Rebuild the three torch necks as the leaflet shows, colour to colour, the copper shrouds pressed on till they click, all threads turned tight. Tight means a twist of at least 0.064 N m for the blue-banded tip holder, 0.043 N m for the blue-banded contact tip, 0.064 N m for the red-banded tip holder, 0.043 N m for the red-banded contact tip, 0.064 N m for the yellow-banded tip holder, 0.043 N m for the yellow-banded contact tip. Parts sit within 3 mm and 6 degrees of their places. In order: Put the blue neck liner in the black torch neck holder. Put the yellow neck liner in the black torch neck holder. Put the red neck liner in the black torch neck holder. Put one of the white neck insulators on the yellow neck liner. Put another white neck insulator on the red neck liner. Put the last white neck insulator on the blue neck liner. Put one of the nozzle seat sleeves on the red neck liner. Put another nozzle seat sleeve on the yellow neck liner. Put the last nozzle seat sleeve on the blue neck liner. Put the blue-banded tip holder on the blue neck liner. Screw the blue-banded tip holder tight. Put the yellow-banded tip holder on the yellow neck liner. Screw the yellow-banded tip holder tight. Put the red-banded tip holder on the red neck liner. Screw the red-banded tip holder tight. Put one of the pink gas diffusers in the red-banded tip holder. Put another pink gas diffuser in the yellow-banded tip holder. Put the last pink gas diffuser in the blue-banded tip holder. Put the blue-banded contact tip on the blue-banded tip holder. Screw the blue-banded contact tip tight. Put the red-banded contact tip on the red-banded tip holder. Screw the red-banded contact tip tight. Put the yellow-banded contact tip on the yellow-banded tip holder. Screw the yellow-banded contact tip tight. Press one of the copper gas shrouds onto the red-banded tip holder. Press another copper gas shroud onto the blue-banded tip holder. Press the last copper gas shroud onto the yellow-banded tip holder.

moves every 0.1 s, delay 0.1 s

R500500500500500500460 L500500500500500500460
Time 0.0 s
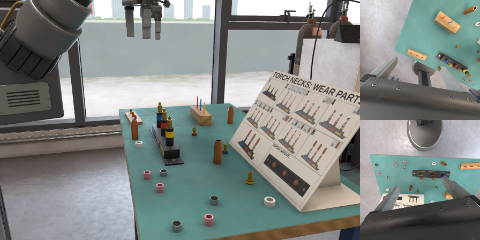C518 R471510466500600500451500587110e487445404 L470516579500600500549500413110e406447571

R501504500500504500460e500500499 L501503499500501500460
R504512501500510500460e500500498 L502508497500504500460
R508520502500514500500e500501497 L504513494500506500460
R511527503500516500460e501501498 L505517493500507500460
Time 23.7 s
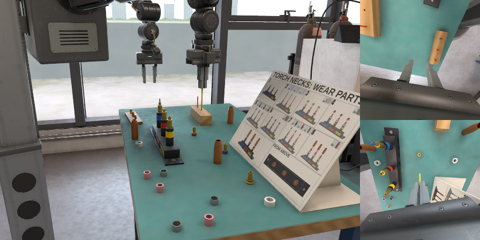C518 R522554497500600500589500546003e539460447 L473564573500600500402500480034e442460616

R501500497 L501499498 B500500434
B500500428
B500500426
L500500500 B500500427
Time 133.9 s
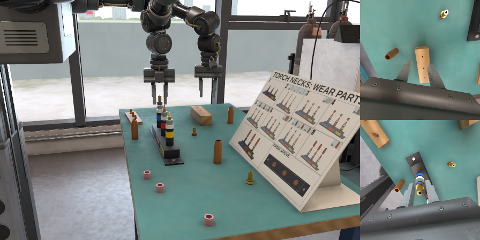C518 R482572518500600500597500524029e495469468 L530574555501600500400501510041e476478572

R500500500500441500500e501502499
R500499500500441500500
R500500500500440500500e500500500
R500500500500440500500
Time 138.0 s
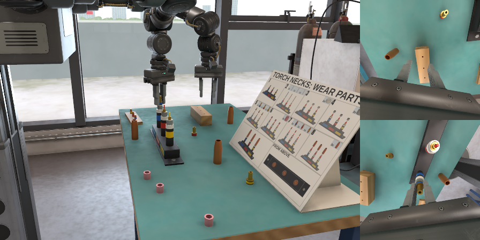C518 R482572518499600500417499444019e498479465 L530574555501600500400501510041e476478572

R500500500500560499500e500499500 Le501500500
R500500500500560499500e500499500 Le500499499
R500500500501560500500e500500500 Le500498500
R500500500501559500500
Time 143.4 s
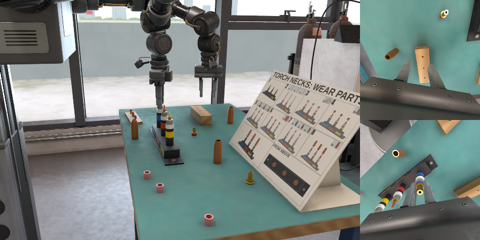C518 R482572518500600500527500596019e494467468 L530574555501600500400501510041e476478572

R500500499500557500500
R500500499500559500500
R500501500500560500500
R500501500500560500500
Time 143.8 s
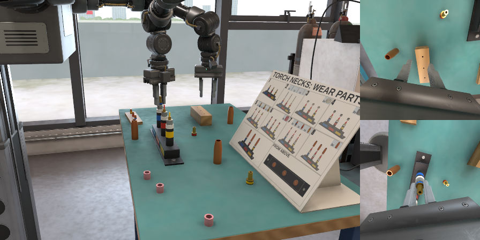C518 R482572518500600500588500548019e496474466 L530574555501600500400501510041e476478572

R500501500500560500500
R500501500500560500500e502512497
R500501500501560500500e502506498 Le500499500
R500501500501561500500e501501499 Le500499500
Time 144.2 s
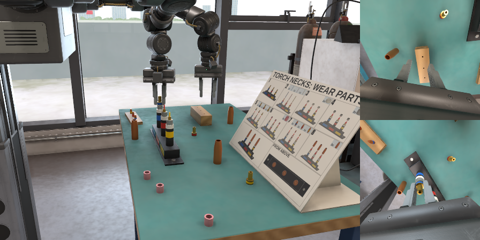C518 R482572518500600500595500469019e498478465 L530574555501600500400501510041e476477572

R501501500500560500500e500501499 Le500504501
R501501500500560500500e500501500
R501501500500560500500e501502500
R501501499500560499500e500501500
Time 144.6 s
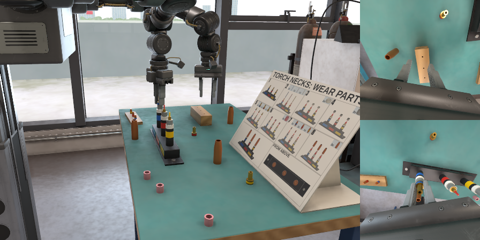C518 R481572518499600500542500409019e498479465 L529574555501600500400501510041e476479572

R501501499500560499500e500500501
R501501499500560500500e500498500
R501501499500560500500e501501500
R501501499500560500500e501500500
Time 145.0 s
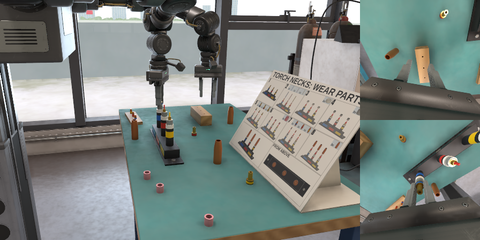C518 R481572518500600500463500407019e498479465 L530574555501600500400501510041e476478572

R501501499500560500500e501501500
R501501499500561500500e500499500
R501501499500561500500e501501500
R500501499500560500500e500500500
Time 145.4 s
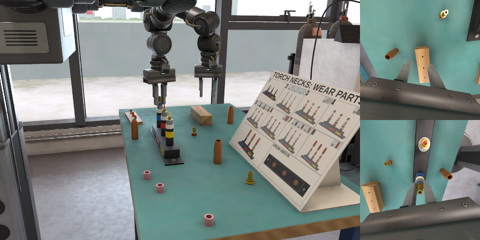C518 R482572518500600500407500464019e498479464 L530574555501600500400501510041e476478572

R500501500500561500500e500502500 Le500501500
R500500500500561499500e500501501
R500500500500561500500e501501500
R501500500500556500500
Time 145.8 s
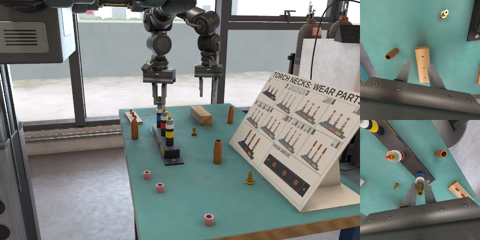C518 R481572518500600500410500544019e498479464 L530574555501600500400501510041e476479572

R501500500500537500500
hold
hold
hold
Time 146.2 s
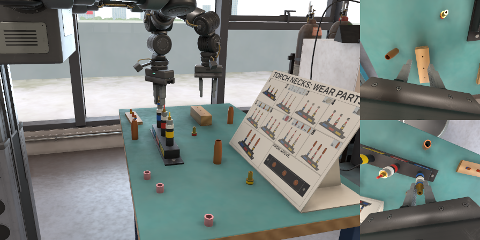C518 R482572518500600500429500570019e498481464 L530574555501600500400501510041e476479572

R500500499500500499523
hold
R500500499500500500500
R500500500
hold
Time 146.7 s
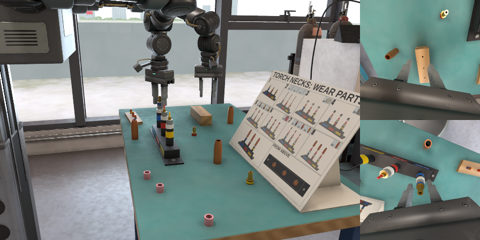C518 R482572518500600500429500571042e498481464 L530574555501600500400501510041e476479572

hold
R500499500
R500494500500502500500
R500487500500504500500
R500478500500504500500e501479499
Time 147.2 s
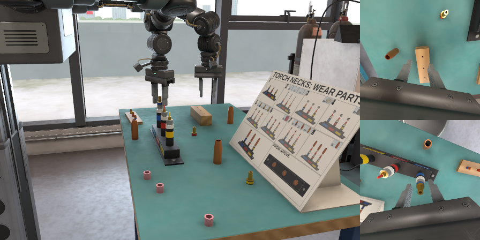C518 R482571518500600500430500572042e498480464 L530574555501600500400501510041e476479572

R500473499500504500500e501469497
R505474492500504500500e502470493
R512479483500505500500
R522484471500505500500
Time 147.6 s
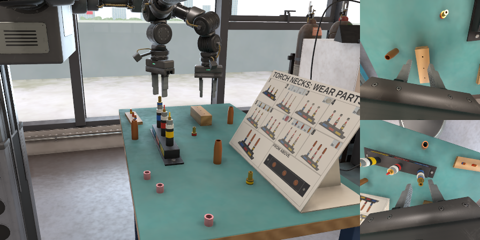C518 R483562516500600500435500576042e500469460 L529574555501600500400501510041e476479572

R530489460500504500500
R535493453500504500500e521498450
R537496451500504500500
R537500451500505500500
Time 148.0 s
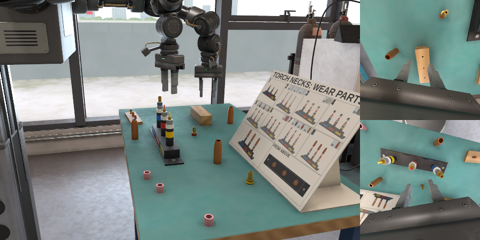C518 R495557501500600501439500580042e507468442 L530574555501600500400501510041e476479572

R537504451499504500500
R536508452499504500500
R536511452500504500500
R536515452500505500500e504508457
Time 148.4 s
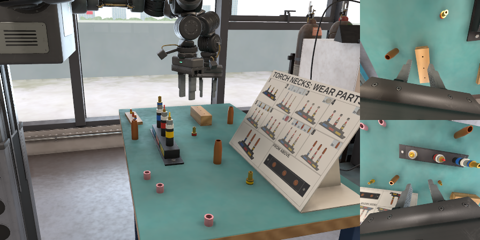C518 R510559482500600500444500583042e512470422 L530574555501600500400501510041e476479572

R536518452500505500500e502508459
R535520454500505500500e500510464
R534521455500504500500e499511467
R533523455500504500500
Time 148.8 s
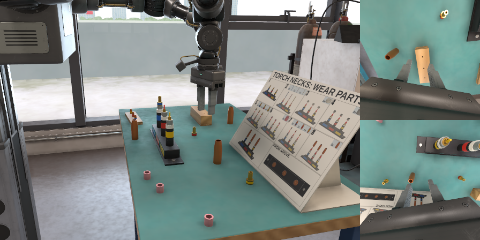C518 R524567463500600500450500586042e512474407 L530574555501600500400501510041e476479572

R533524456500504500500
R533527455500505499500
R533528456499505499500
R532528458500505499500
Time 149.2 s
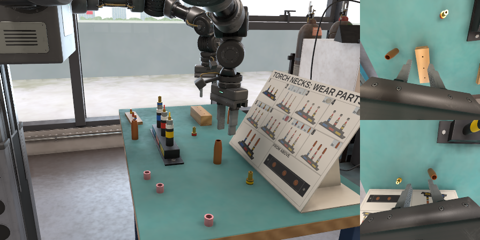C518 R537577446500600500455500589042e511480397 L530574555501600500400501510041e476479572

R529528463500504500500
R523526471500504499500
R516524479500504499500e500514501
R508519489
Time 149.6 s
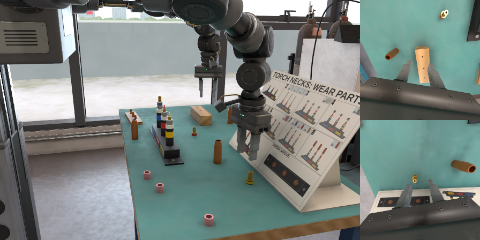C518 R548588432500600500460500592042e510487395 L530574555501600500400501510041e476479572

R503513497
hold
R500502501
hold
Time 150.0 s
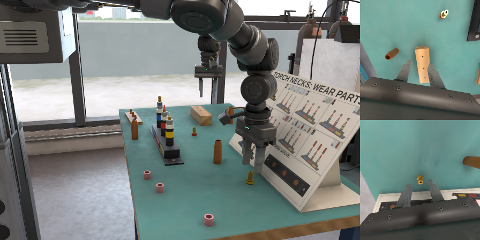C518 R549592430500600500461500592042e510489396 L530574555501600500400501510041e476479572

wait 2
R499505500
R499511501
R499518501
R500520500
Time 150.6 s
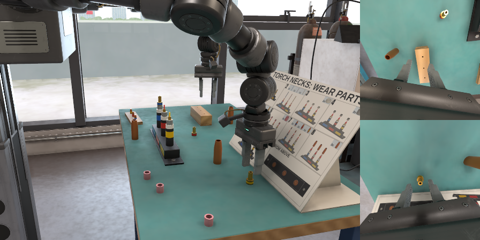C518 R549596431500600500461500592042e510492397 L530574555501600500400501510041e476479572

R500518500
R499515500
R499510500
R500507500
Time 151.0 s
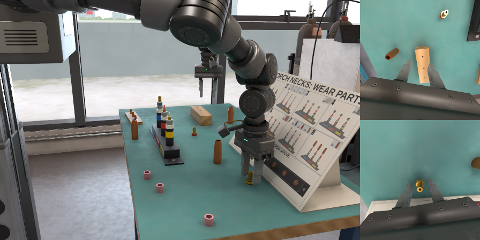C518 R549602431500600500461500592042e510497399 L530574555501600500400501510041e476479572

hold
hold
hold
hold
hold
